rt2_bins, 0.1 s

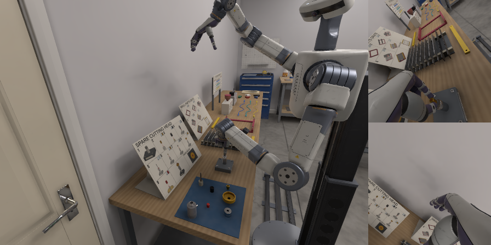R 564 4 648, 0 0 -100, 100 0 0, 96, tips 15 -12 123, 21 106 124, 4 106 125, -13 107 122, -28 104 102. L 428 74 99, 0 0 -100, -27 96 0, 0, tips 15 -37 124, 16 -59 126, 7 -45 63, -10 -43 56, -22 -41 51. Camera 293 946 630, 37 -85 -37, -93 -37 -5

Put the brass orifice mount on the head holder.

0 128 128 128 128 128 128 0 128 128 128 128 128 128 128 128 128 128 128 128 128 128 128 128 129 127 128 128 128 255 128 128 128 128 128 128 128 128 128 128 128 128 128 128 128
